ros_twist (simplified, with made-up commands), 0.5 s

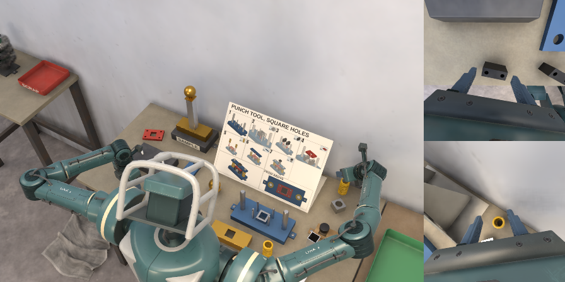R 669 -301 126, 43 44 -78, 71 -70 0, 54. L 265 407 58, 0 1 -100, -23 -97 0, 76. Base. Camera -396 -442 1429, 55 38 -75, 52 -85 -5

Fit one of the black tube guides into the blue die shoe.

right_twist: {linear: {x: 0.000, y: 0.000, z: 0.000}, angular: {x: 0.00, y: 0.00, z: 0.00}}
right_gripper: {position: 0.054}
left_twist: {linear: {x: -0.001, y: -0.001, z: -0.027}, angular: {x: 0.00, y: 0.00, z: 0.00}}
left_gripper: {position: 0.027}
cmd_vel: {linear: {x: 0.000, y: 0.000}, angular: {z: 0.000}}
